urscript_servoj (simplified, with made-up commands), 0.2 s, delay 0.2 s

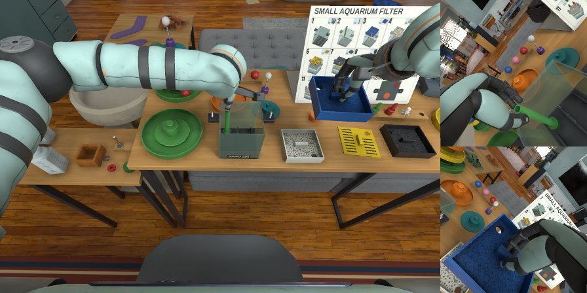R joints 74 90 -62 130 92 -81 89, 431 -272 232, 0 0 -100, 100 -1 0, 7, tips 14 28 105, 20 49 105, 7 47 105. L joints 87 30 -80 98 78 -94 115, 494 -22 138, 1 1 -100, -100 8 -1, 18, tips 13 -24 105, 21 -54 105, 6 -55 105. Torso joints 351. Base. Head 0 54. Camera 83 -2 544, 55 0 -83, 0 -100 0
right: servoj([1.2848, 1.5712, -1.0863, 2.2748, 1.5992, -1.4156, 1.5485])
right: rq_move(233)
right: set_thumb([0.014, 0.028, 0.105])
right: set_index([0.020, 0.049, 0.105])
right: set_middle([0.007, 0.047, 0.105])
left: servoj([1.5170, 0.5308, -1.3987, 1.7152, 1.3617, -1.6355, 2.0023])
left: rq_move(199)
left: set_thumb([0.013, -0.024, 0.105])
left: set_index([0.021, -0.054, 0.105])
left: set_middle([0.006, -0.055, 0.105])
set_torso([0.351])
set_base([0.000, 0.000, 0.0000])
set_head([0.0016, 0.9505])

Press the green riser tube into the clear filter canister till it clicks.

right: rq_move(255)
right: set_thumb([0.014, 0.045, 0.100])
right: set_index([0.019, 0.044, 0.103])
right: set_middle([0.005, 0.037, 0.099])
left: servoj([1.5357, 0.5430, -1.3763, 1.7085, 1.4008, -1.6352, 1.9804])
left: rq_move(200)
left: set_middle([0.006, -0.054, 0.105])
set_base([0.000, 0.000, 0.0001])
set_head([-0.0010, 0.9494])
